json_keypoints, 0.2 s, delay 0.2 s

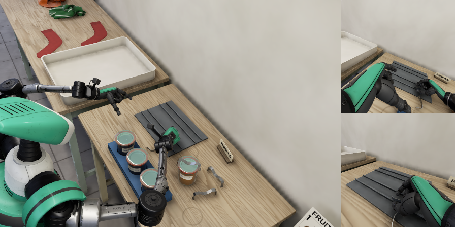R 687 23 38, 9 60 -80, 98 11 19, 10, tips 15 29 124, 15 64 126, 6 43 74, -10 40 66, -21 39 60. L 559 170 197, 39 -67 -63, -86 -50 0, 71, tips 15 12 123, 15 -105 123, 6 -44 74, -9 -40 66, -21 -39 60. Base. Camera -8 -814 1186, 48 56 -68, 78 -62 5
{"right": {"points": [676.6, -48.3, 133.5, 672.8, 21.8, 35.0, 701.6, 25.0, 40.7], "thumb": [15.0, 29.3, 124.2], "index": [15.5, 64.2, 125.7], "middle": [6.4, 43.5, 74.3], "ring": [-9.7, 40.1, 65.8], "little": [-21.4, 39.0, 59.6]}, "left": {"points": [512.3, 250.9, 273.2, 519.5, 147.4, 197.5, 598.5, 193.4, 197.4], "thumb": [15.1, 12.0, 123.1], "index": [15.3, -105.3, 123.4], "middle": [6.3, -43.5, 74.1], "ring": [-9.5, -40.2, 66.2], "little": [-21.3, -39.3, 59.6]}, "base": [0.0, 0.0, 0.000]}

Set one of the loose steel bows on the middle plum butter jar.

{"right": {"points": [676.3, -48.7, 126.3, 672.9, 22.2, 28.5, 701.4, 25.4, 34.1], "thumb": [14.8, 28.7, 123.5], "index": [15.4, 64.3, 125.7], "middle": [6.1, 43.5, 74.9], "ring": [-10.5, 40.2, 65.9], "little": [-21.1, 38.9, 60.4]}, "left": {"points": [512.2, 250.9, 273.3, 519.5, 147.4, 197.6, 598.4, 193.3, 197.5], "thumb": [15.0, 12.0, 123.3], "middle": [6.3, -43.4, 73.9], "little": [-21.1, -38.9, 59.4]}, "base": [-0.1, 0.0, 0.000]}
